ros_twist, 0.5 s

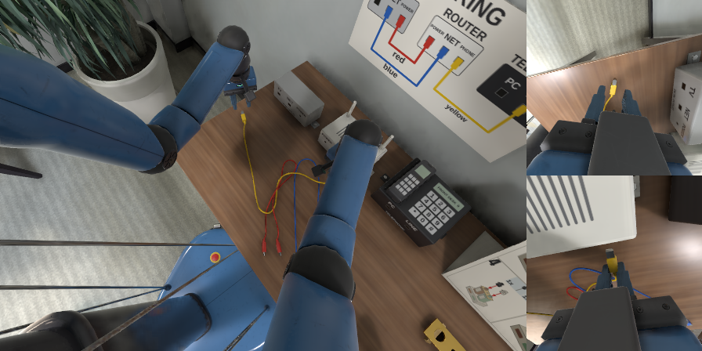R 535 36 44, 0 0 -100, 1 -100 0, 14. L 453 393 68, 0 0 -100, 92 -39 0, 33. Base. Camera 199 -71 754, 22 30 -93, 81 -59 0

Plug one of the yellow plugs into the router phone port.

right_twist: {linear: {x: 0.011, y: 0.000, z: -0.006}, angular: {x: 0.00, y: 0.00, z: 0.00}}
right_gripper: {position: 0.000}
left_twist: {linear: {x: 0.000, y: 0.000, z: -0.001}, angular: {x: 0.00, y: -0.01, z: 0.00}}
left_gripper: {position: 0.033}
cmd_vel: {linear: {x: 0.000, y: 0.000}, angular: {z: 0.000}}
